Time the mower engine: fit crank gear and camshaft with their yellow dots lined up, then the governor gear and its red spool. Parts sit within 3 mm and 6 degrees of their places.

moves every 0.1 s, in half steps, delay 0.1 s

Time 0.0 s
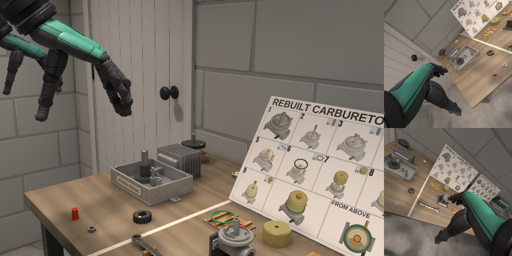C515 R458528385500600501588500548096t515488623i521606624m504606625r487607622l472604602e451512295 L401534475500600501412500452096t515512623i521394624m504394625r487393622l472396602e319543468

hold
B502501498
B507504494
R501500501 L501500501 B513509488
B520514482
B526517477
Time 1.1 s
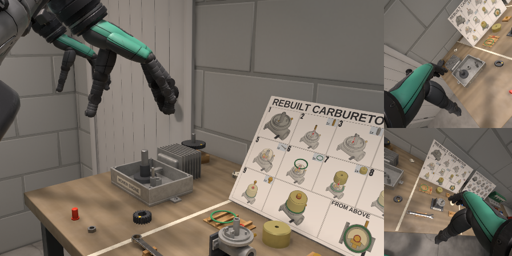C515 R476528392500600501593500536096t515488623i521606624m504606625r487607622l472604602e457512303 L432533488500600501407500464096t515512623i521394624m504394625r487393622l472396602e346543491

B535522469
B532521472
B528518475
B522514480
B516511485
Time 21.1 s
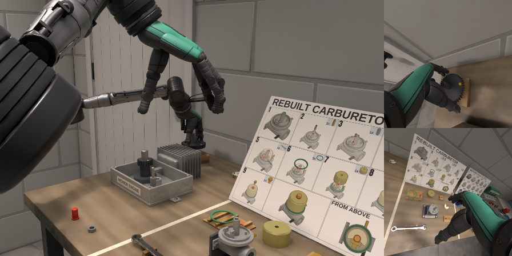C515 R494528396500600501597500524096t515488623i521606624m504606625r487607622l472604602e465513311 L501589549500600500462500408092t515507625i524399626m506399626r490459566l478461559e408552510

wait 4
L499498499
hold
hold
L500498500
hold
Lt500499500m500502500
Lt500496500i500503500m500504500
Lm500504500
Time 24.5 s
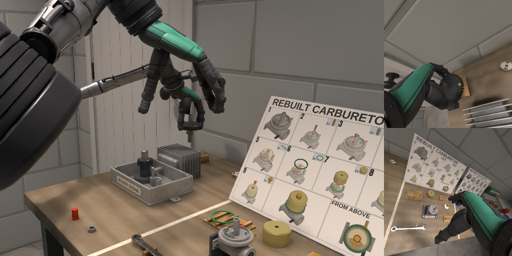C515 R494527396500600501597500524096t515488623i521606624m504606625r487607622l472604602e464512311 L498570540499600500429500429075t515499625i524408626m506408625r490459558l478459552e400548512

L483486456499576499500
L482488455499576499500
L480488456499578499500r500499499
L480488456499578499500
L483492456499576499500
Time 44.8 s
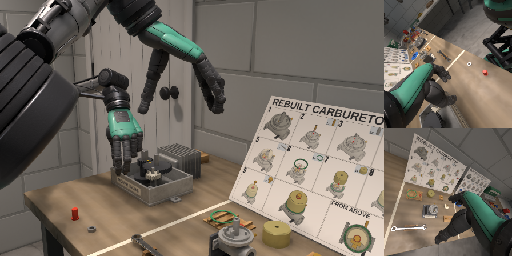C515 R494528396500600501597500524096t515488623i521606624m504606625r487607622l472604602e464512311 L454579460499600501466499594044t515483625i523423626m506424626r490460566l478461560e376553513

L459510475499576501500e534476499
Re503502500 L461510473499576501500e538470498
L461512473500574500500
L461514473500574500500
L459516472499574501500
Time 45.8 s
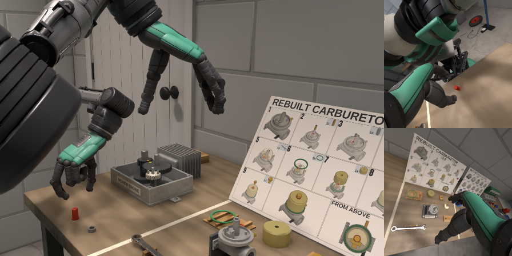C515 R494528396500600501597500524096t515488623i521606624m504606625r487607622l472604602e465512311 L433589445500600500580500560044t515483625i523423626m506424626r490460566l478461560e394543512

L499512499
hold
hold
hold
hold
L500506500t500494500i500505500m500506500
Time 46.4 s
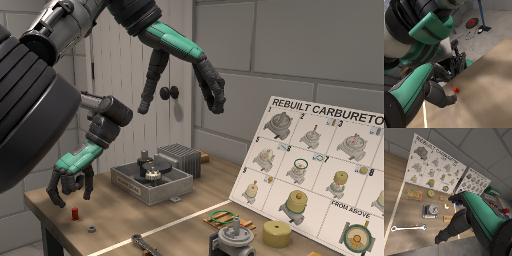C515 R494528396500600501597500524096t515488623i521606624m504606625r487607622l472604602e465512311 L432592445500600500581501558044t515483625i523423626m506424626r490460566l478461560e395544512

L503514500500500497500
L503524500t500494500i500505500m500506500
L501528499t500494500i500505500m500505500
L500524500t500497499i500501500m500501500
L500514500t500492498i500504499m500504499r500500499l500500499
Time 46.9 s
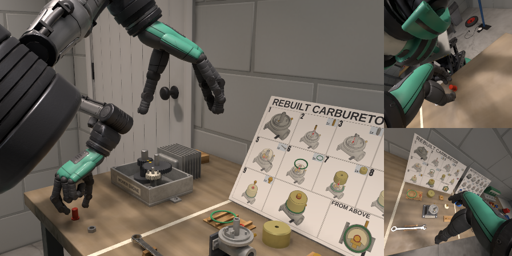C515 R494528396500600501597500524096t515488623i521606624m504606625r487607622l472604602e465512311 L433598445501600500581500558028t515475625i523431626m506432626r490460566l478461560e395546512

L500506500t500498499i500501499m500502499r500500501l501500500
Lt500494499i500504500m500504499r500500499l501500499
Lt500491498i500505500m500505499r500500497l501500497
Lt501489497i500505499m500505498r500500497
Lt499506501i500499500m500497501r500500501l500500501
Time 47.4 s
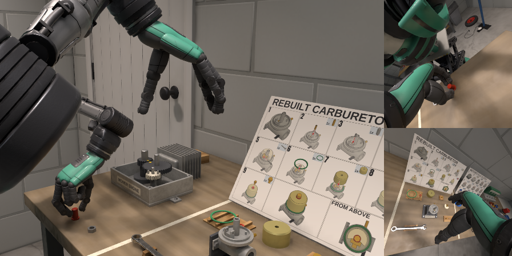C515 R494528396500600501597500524096t515488623i521606624m504606625r487607622l472604602e465512311 L433599445501600500581500558011t516464622i523436625m506438624r490460563l479461557e395546512

Ll500500502
hold
Ll500500501
Lt500497500i500502500m500503500r500500501
Lt501495500i500504500m500505500
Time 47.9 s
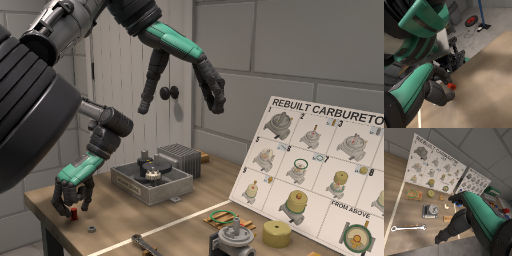C515 R494528396500600501597500524096t515488623i521606624m504606625r487607622l472604602e465512311 L433599445501600500581500558024t514473624i523434625m506434625r490460566l479461559e395546512

Lm500505500
Lt500496500i500504500m500505500
Lt500497500i500504500m500505500
Lt500497500i500504500m500505500
Lt500497500i500504500m500505500
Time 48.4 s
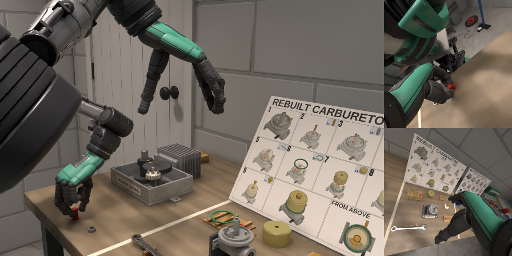C515 R494528396500600501597500524096t515488623i521606624m504606625r487607622l472604602e465512311 L433599445501600500581500558010t515466624i523440625m506442625r490460566l479461559e395546512

Lt500497500i500504500m500505500
Lt500501500i500501500m500503500
Lt500496499m500502499r500500499
L500498500t501492498i499502499m500502498r500500497l500500497
L500488500l501500497
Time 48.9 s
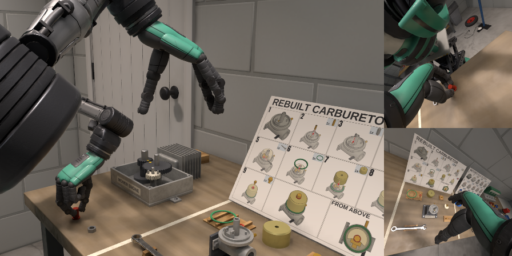C515 R494528396500600501597500524096t515488623i521606624m504606625r487607622l472604602e465512311 L433599445501600500581500558007t515465624i524442625m507445625r490460565l479461559e395546512

L501474501500498500500t500495499i500503499r500500497
L508450506500492500500i500504499r500500497l500500498
L520432514500486500500e490480498
L542430530501474501500t500495498r500499498l500499498
L563438541501462501500t501493498i499504499m500503499r500499498
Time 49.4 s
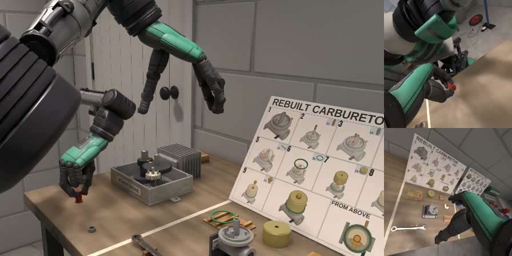C515 R494528396500600501597500524096t515488623i521606624m504606625r487607622l472604602e465512311 L438585448501600500574499567006t515465624i524442625m507445625r490460561l479461555e393543512

L576452550500458500500l500499498
L582464556500458500500r499499498
L586474558500456500500i499505498m499503499l500499498e514488495
L586480558500456500500r500499498e520484493
L586482558501460499500
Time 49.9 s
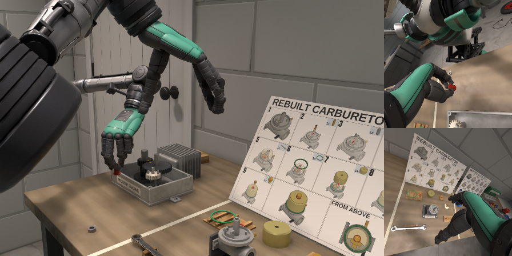C515 R494528396500600501597500524096t515488623i521606624m504606625r487607622l472604602e465512311 L459576463500600499541501591005t515465624i524442625m506446625r490459558l478459552e397540511

L580486555503466500500
L565492544501478499500
L548496533501490499500
L527502519
L514506507
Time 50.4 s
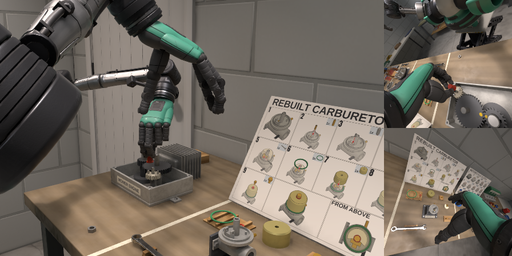C515 R494528396500600501597500524096t515488623i521606624m504606625r487607622l472604602e465512311 L474573473499600500525500597005t515465624i524442625m506447625r490458557l478459552e404538509

L504506502
hold
hold
hold
Lt501492498m500501500r499499500
hold
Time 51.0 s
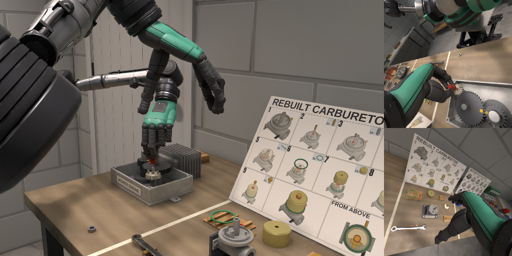C515 R494528396500600501597500524096t515488623i521606624m504606625r487607622l472604602e465512311 L475574474500600500525500597005t515465624i524442625m506446625r490458557l478459552e405538508

hold
L500502500503500500500t501494498
L502504496508500503500t500496499i499504499r500500501l500500501
L502508493510500505500e507486493
L500508494507500505500m500501500r500501501l501501501
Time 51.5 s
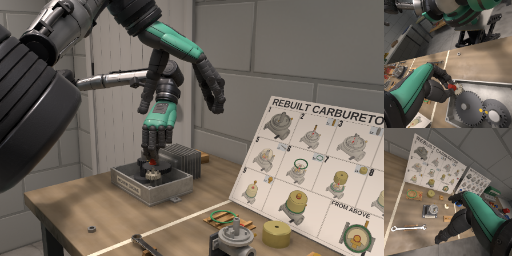C515 R494528396500600501597500524096t515488623i521606624m504606625r487607622l472604602e465512311 L476576473498600505525496597006t515465624i524442625m506446626r490458558l478459553e406537508

L500508497504500502500r500501501l501501501
L499510499
L499510499
L500510500
L500510500
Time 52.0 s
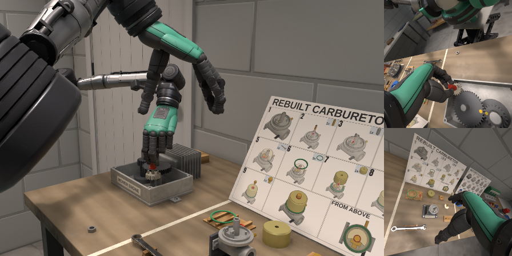C515 R494528396500600501597500524096t515488623i521606624m504606625r487607622l472604602e465512311 L476578473497600507525494597006t515465624i524442625m506446626r490459559l479460554e407537508

L500510500t502494499
L500510500
L500510500
L499510499
L499508499
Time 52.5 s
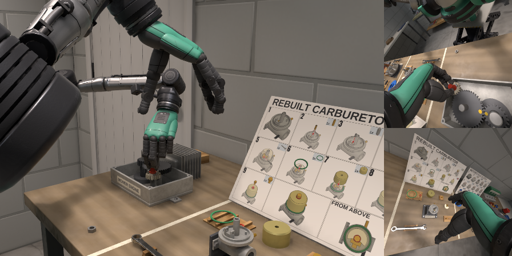C515 R494528396500600501597500524096t515488623i521606624m504606625r487607622l472604602e465512311 L476581473497600507525494597006t515465625i524442626m506446626r490459559l479460554e407538508

L500506500
hold
Li499505498m500501499
Lt500493497
Lt500492497r500499499l500499499
L500500500t500496499i499503499r500500499
Lt501500500i500500501r500501500l500501500
L500498500t501501500i500499500m500499500r500501501l500501501
Lt501502500i500498500m500498500
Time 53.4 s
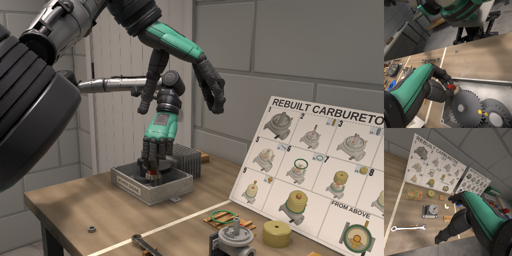C515 R494528396500600501597500524096t515488623i521606624m504606625r487607622l472604602e465512311 L476582473497600507525494597006t515465625i524441626m506447625r490459559l478460553e407539508

Lt500502500i500498499m500497500
Lt500503500i500497499m500496500
L499492499t500507500i500492500m500489500r500500502l501500502
L499482499t500512500i500487500m500485500r500501503l501501504
L496464496t500515500i500484500m500482500r500502503
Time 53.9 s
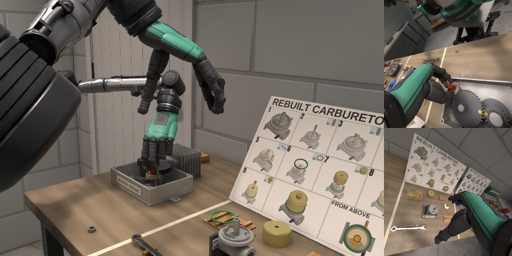C515 R494528396500600501597500524096t515488623i521606624m504606625r487607622l472604602e465512311 L476581473497600507525494597019t516471624i524435625m506438625r490459561l478460555e407538508

L489444491t500517500i500483500m500482500r500501503
L476430479497500500500t500513500m500486500l500500502e487480498
L457426463493500498500r500500502e473482503
L447428456492500497500r500500502e466490506
L449434457492500497500r500499501e470492505
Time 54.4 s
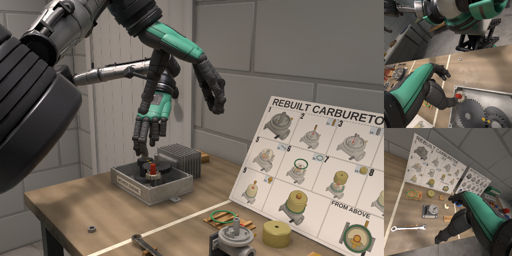C515 R495528396500600501597500524096t515488623i521606624m504606625r487607622l472604602e465512311 L471566468498600504525497597059t515490625i524416625m506416625r490461564l478461559e403535508

L458450465r500499501
L473468476
L485484486
L495494494
hold
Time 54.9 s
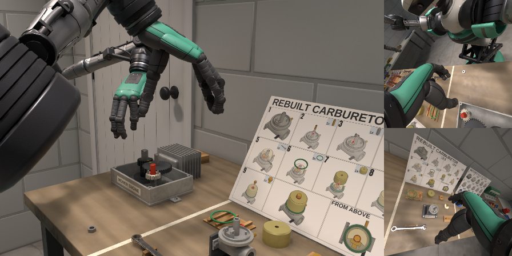C515 R494528396500600501597500524096t515488623i521606624m504606625r487607622l472604602e465512311 L461555460499600501525499597061t515491625i524416625m506416625r490460566l478461559e398533509

hold
hold
hold
hold
hold
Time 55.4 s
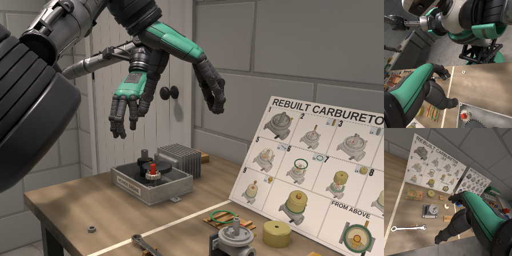C515 R494528396500600501597500524096t515488623i521606624m504606625r487607622l472604602e465512311 L461555460499600500525500597061t515491625i524416625m506416625r490460566l478461559e398533509

hold
hold
hold
hold
hold
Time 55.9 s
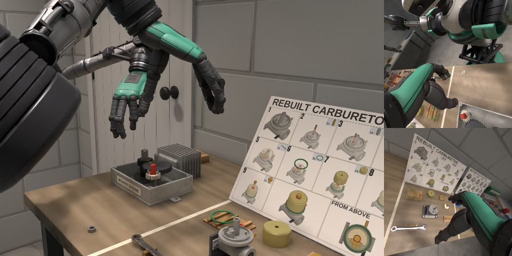C515 R494528396500600501597500524096t515488623i521606624m504606625r487607622l472604602e465512311 L461555460499600500525500597061t515491625i524416625m506416625r490460566l478461559e398533509

done
